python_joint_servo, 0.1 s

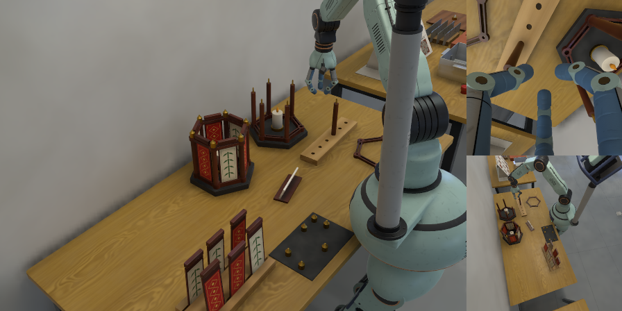R joints 34 35 96 4 46 -40, 443 -292 228, 1 1 -100, 100 6 1, 29, tips 0 -23 147, 20 11 147, -20 11 147. Torso joints 321. Base. Camera -372 1038 1069, 55 -59 -59, -75 -66 -4
arm.servo_j([0.586, 0.603, 1.677, 0.064, 0.803, -0.689])
arm.gripper.move(0.029)
arm.move_thumb(0.000, -0.023, 0.147)
arm.move_index(0.020, 0.011, 0.147)
arm.move_middle(-0.020, 0.011, 0.147)
torso.move(0.321)
base.move(0.000, 0.000, 0.000)

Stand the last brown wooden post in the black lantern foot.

arm.servo_j([0.670, 0.623, 1.688, 0.065, 0.776, -0.775])
arm.move_index(0.020, 0.011, 0.146)
arm.move_middle(-0.020, 0.012, 0.146)
